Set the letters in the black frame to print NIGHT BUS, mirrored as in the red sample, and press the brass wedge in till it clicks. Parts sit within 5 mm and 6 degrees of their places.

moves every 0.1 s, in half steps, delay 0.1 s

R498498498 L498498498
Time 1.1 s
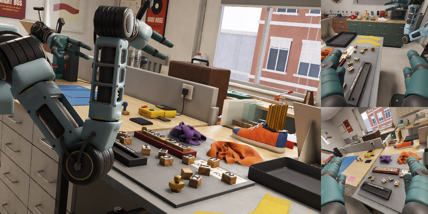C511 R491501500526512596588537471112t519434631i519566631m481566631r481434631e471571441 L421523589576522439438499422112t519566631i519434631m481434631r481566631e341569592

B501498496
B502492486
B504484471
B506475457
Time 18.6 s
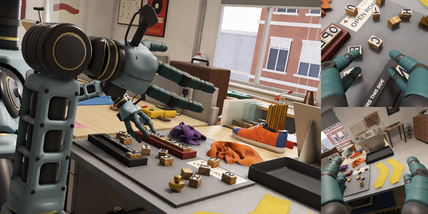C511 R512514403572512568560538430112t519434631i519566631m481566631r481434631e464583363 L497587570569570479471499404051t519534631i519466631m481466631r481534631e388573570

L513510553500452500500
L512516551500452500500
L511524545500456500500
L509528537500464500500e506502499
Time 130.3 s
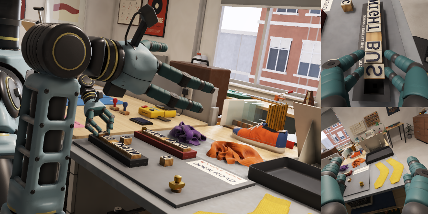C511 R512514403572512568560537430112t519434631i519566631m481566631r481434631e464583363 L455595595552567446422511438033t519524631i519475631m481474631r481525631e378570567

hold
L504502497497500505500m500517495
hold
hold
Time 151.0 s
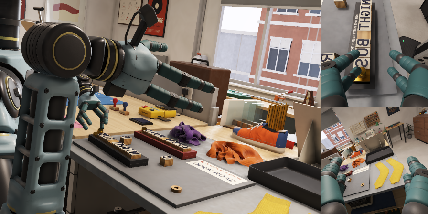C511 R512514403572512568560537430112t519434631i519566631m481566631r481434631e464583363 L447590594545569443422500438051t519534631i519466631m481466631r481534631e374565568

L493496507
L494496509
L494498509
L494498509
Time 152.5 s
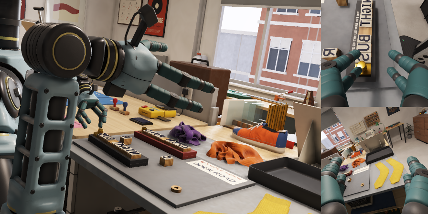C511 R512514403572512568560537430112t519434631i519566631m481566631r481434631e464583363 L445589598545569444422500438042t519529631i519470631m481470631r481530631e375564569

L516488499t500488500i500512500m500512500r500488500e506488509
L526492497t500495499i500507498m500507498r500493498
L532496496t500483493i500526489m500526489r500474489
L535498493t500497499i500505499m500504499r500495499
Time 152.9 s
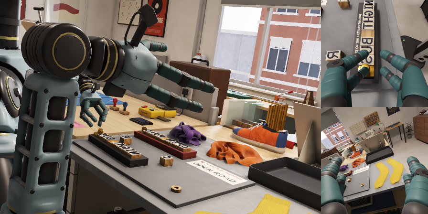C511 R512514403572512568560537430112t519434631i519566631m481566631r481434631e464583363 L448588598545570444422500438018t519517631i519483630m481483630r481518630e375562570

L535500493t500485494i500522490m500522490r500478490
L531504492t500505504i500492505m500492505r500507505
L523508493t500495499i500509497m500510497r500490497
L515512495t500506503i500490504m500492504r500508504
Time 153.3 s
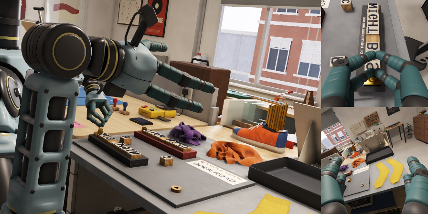C511 R512514403572512568560537430112t519434631i519566631m481566631r481434631e464583363 L453588597544570444422500438000t519509629i519494627m481492628r481507628e378561572

L507514496i500492503
L502516498
L500516498
L498514498
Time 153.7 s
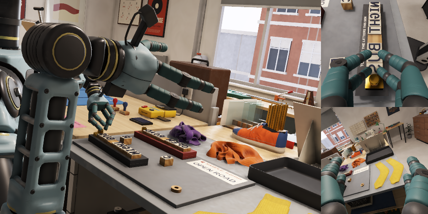C511 R512514403572512568560537430112t519434631i519566631m481566631r481434631e464583363 L455591596545570444422500438011t519514631i519487631m481487630r481513631e379562572

L498510500
L498506500
hold
hold
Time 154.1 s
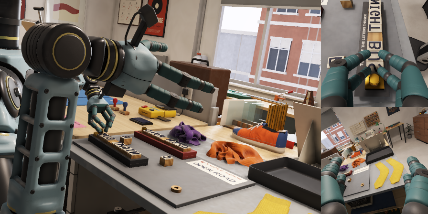C511 R512514403572512568560537430112t519434631i519566631m481566631r481434631e464583363 L455593597545570444422500438012t519514631i519486631m481486631r481514631e379562572

hold
L496498501
L495498503498500498500
L493498506
L491498506
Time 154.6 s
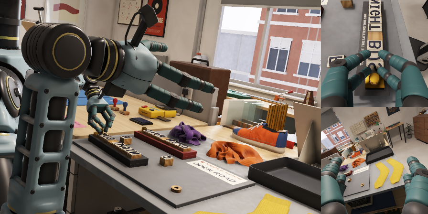C511 R512514403572512568560537430112t519434631i519566631m481566631r481434631e464583363 L455593597545569444422500438012t519514631i519486631m481486631r481514631e379562572

L491500506
L491498506
L491498506
L493496506
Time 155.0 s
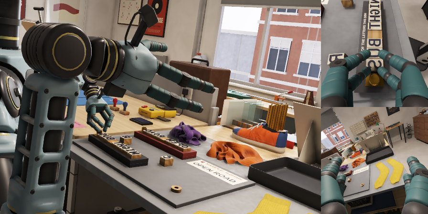C511 R512514403572512568560537430112t519434631i519566631m481566631r481434631e464583363 L454593598545569443422500438012t519514631i519486631m481486631r481514631e379562572

L493496506
L493496504
hold
L494498501
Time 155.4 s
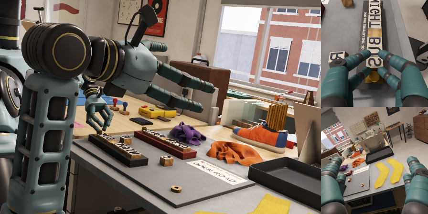C511 R512514403572512568560537430112t519434631i519566631m481566631r481434631e464583363 L453592599545569443422500438012t519514631i519486631m481486631r481514631e379562572

hold
hold
hold
hold
L498494498t500513500i500488500m500487500r500513500
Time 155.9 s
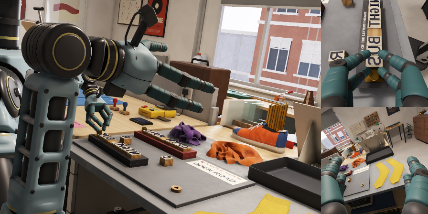C511 R512514403572512568560537430112t519434631i519566631m481566631r481434631e464583363 L452592600545569443422500438012t519514631i519486631m481486631r481514631e379562572

L497490496t500520500i500480500m500480500r500520500
L493486495t500518500
L491486494
L486486493502500502500m500495500
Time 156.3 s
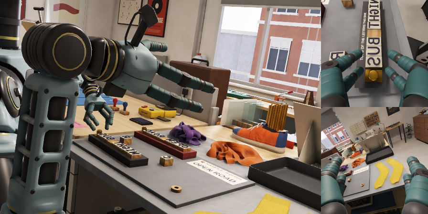C511 R512514403572512568560537430112t519434631i519566631m481566631r481434631e464583363 L452591600545569443422500438043t519530631i519471631m481471631r481529631e379562572

L482486491
L480490490
L477492488
L477494488
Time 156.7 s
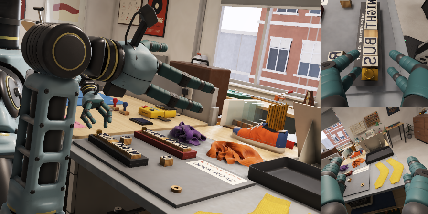C511 R512514403572512568560537430112t519434631i519566631m481566631r481434631e464583363 L449589598545570444422500438052t519534631i519466631m481466631r481534631e377562571

L477496488e482502489
L481498487
L484500489
L486500493
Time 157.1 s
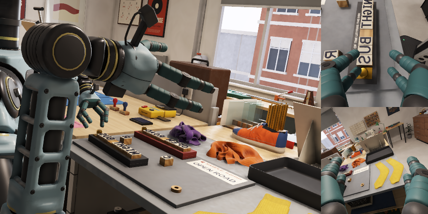C511 R512514403572512568560538430112t519434631i519566631m481566631r481434631e464583363 L446589597545570444422500437052t519534631i519466631m481466631r481534631e374563569

L491500494
L493504497
L497508496
L498514498
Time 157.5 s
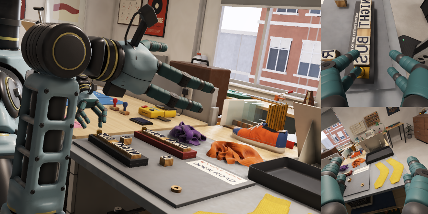C511 R512514403572512568560537430112t519434631i519566631m481566631r481434631e464583363 L445589596545570444422500438052t519534631i519466631m481466631r481534631e373564568

L498516498
L498518498
L498518498
L498520498
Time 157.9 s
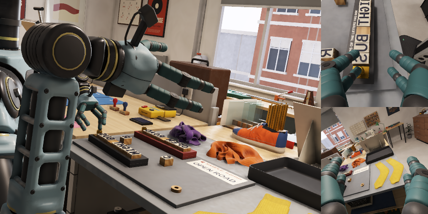C511 R512514403572512568560537430112t519434631i519566631m481566631r481434631e464583363 L445592596545570444422500438052t519534631i519466631m481466631r481534631e373564568

L500524498
L500526500
L500526502
L498526502m500501502
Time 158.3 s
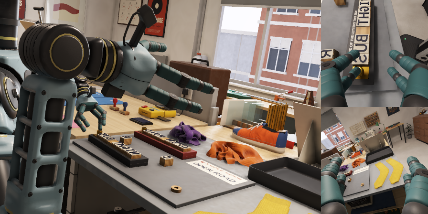C511 R511514402572512568560538430112t519434631i519566631m481566631r481434631e464583363 L445592595546570445422503438052t519534631i519466631m481465630r481534631e373565567

L500526502
L500522502
L500516502m500501503
L500506502
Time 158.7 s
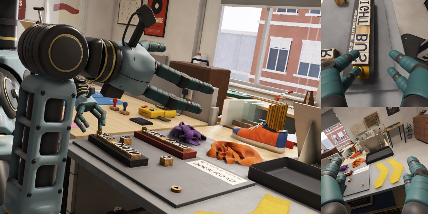C511 R511514401572511568560538430112t519434631i519566631m481566631r481434631e464583363 L444593596547570446422505438052t519534631i519466631m481466630r481534631e373565567

L500496502
L502484502
L502476500
L500474498
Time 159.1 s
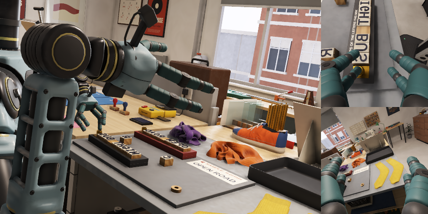C511 R512514403572512568560537430112t519434631i519566631m481566631r481434631e464583363 L445591596545570445422502438052t519534631i519466631m481466632r481534631e373565567

Lm500500499
hold
hold
Lm500499499
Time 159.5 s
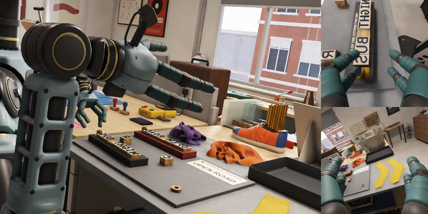C511 R512514403572512568560537430112t519434631i519566631m481566631r481434631e464583363 L445589596545570444422500438052t519534631i519466631m481467632r481534631e373564568

hold
L499490496t500512500i500488500m500488500r500512500
L501474494t500517500i500484500m500483500r500517500
L503450485i500485500
L508426470e497488505
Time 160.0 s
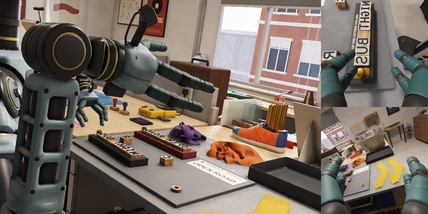C511 R512514403572512568560537430112t519434631i519566631m481566631r481434631e464583363 L445587596545570444422500438074t519546631i519456631m481456632r481544631e373564568

L514404450e496488503
L520390429e496488503
L523388412
L523394403
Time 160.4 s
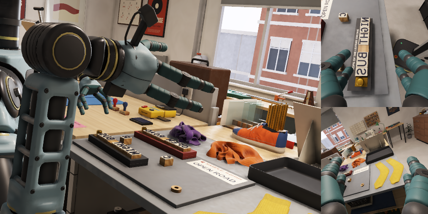C511 R512514403572512568560537430112t519434631i519566631m481566631r481434631e464583363 L447572588545570445422500437084t519550631i519450631m481450631r481550631e373562569

L523412410
L517434425
L512458447
L506478470
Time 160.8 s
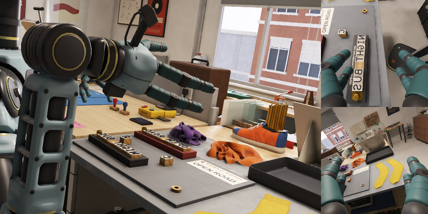C511 R512514403572512568560537430112t519434631i519566631m481566631r481434631e464583363 L451558574545571445422500437084t519550631i519450631m481450631r481551631e374561569

hold
hold
hold
hold
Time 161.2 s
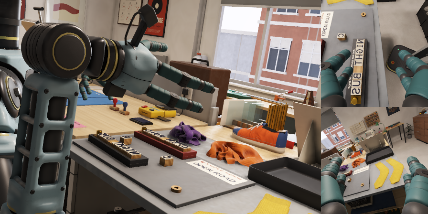C511 R512514403572512568560537430112t519434631i519566631m481566631r481434631e464583363 L452556572545570444422500438084t519550631i519450631m481450631r481551631e374561570

hold
hold
hold
hold
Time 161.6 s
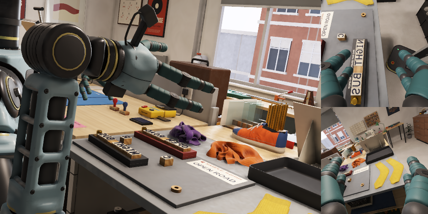C511 R512514403572512568560537430112t519434631i519566631m481566631r481434631e464583363 L452556572545570444422500438084t519550631i519450631m481450631r481551631e374561570

hold
hold
hold
hold
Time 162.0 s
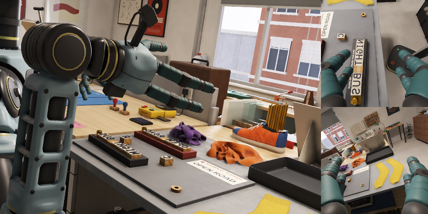C511 R512514403572512568560537430112t519434631i519566631m481566631r481434631e464583363 L452556572545570444422500438084t519550631i519450631m481450631r481551631e374561570

done
